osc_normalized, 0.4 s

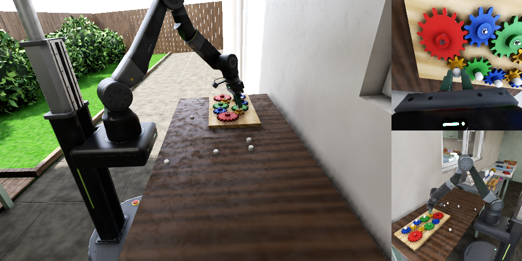R 584 246 79, 25 7 -97, -26 97 0, 20. Base. Camera 441 -816 490, -8 89 -46, 100 4 -8

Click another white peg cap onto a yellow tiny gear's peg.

[0.003, 0.002, -0.105, 0.000, 0.000, 0.000, 1.00, 0.000, 0.000, 0.000]
